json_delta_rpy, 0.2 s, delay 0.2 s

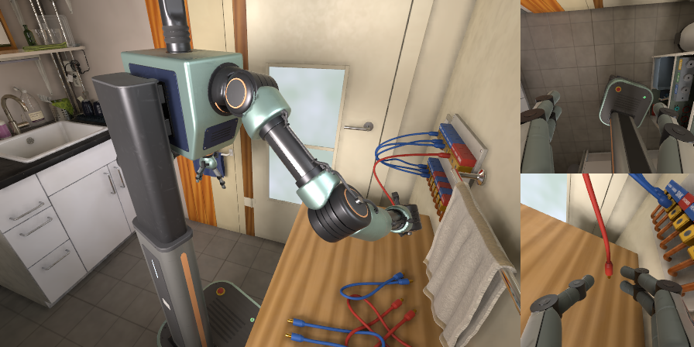R 503 -537 900, 78 18 -59, 49 -76 42, 36, tips 0 -27 145, 12 26 147, -12 26 147. L 273 254 838, 0 0 -100, 25 -97 0, 126, tips 0 75 145, 12 -74 147, -12 -74 147. Base. Camera -367 -660 1523, 64 58 -51, 67 -75 -2

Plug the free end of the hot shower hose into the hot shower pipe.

{"right": {"position": {"x": 13.7, "y": 2.9, "z": -10.7}, "rotation": {"roll": 0.5, "pitch": -0.4, "yaw": 0.3}, "grip": 0.28}}
